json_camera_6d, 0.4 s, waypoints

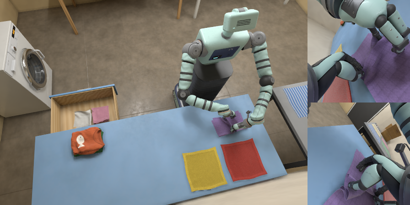R 566 114 1414, 2 52 86, 98 -18 9, 44, tips 13 11 105, 18 68 105, 3 67 105. L 593 205 1369, 3 53 85, 98 -20 9, 0, tips 13 -37 103, 17 -48 104, 3 -47 104. Base. Camera 2147, 0 -43 -90
{"right": {"position": [0.566, 0.114, 1.414], "rotation": [-0.199, -0.836, 0.511, 0.980, -0.178, 0.090], "gripper": 0.044, "thumb": [0.013, 0.011, 0.105], "index": [0.018, 0.068, 0.105], "middle": [0.003, 0.067, 0.105]}, "left": {"position": [0.593, 0.205, 1.369], "rotation": [-0.215, -0.826, 0.522, 0.976, -0.197, 0.090], "gripper": 0.000, "thumb": [0.013, -0.037, 0.103], "index": [0.017, -0.048, 0.104], "middle": [0.003, -0.047, 0.104]}, "base": [0.000, 0.000, 0.000]}

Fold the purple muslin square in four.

{"right": {"position": [0.566, 0.112, 1.410], "rotation": [-0.199, -0.836, 0.511, 0.980, -0.178, 0.090], "gripper": 0.043, "thumb": [0.013, 0.012, 0.105], "index": [0.018, 0.067, 0.105], "middle": [0.003, 0.067, 0.105]}, "left": {"position": [0.593, 0.205, 1.369], "rotation": [-0.215, -0.826, 0.522, 0.976, -0.197, 0.090], "gripper": 0.015, "thumb": [0.013, -0.024, 0.104], "index": [0.017, -0.055, 0.105], "middle": [0.003, -0.055, 0.105]}, "base": [0.000, 0.000, 0.000]}
